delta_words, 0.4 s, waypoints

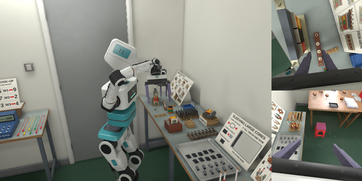R 125 594 1251, 6 77 -64, -100 0 -10, 128. L 255 943 2105, 0 100 0, 100 0 -1, 43. Base. Camera 1060, -2 38 92, 100 5 0

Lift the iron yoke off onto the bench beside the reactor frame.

R right 0 L left 67 up 84 away 70 tipaway 0 B500500500
